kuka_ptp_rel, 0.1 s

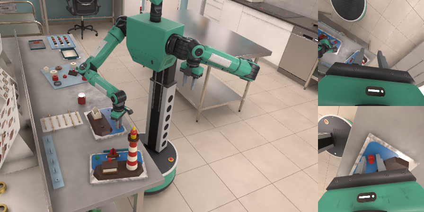R joints 52 5 -84 89 -128 91 -23, 462 101 34, 0 1 -100, 97 25 0, 31. L joints 106 100 -78 135 -71 111 -142, 306 451 410, 0 -2 -100, 1 100 -2, 40. Torso joints 811. Base. Camera 1384 1017 1085, -68 -47 -56, -61 78 10

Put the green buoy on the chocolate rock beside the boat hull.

R: PTP_REL {A1 0.73, A2 0.12, A3 0.46, A4 1.05, A5 0.74, A6 1.04, A7 0.48}
